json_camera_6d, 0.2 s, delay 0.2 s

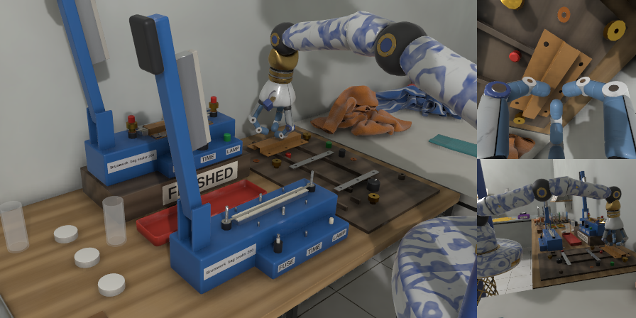R 87 -65 1254, -10 87 49, -64 -43 63, 20, tips 0 -18 133, 15 9 132, -15 9 133. Base. Camera 528, 3 -90 -43
{"arm": {"position": [0.087, -0.065, 1.254], "rotation": [-0.758, 0.253, -0.601, -0.645, -0.429, 0.633], "gripper": 0.020, "thumb": [0.000, -0.018, 0.133], "index": [0.015, 0.009, 0.132], "middle": [-0.015, 0.009, 0.133]}, "base": [0.000, 0.000, 0.000]}

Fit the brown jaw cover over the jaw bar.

{"arm": {"position": [0.088, -0.045, 1.265], "rotation": [-0.758, 0.253, -0.601, -0.645, -0.429, 0.633], "gripper": 0.044, "thumb": [0.000, -0.031, 0.133], "index": [0.025, 0.015, 0.132], "middle": [-0.026, 0.015, 0.133]}, "base": [0.000, 0.000, 0.000]}
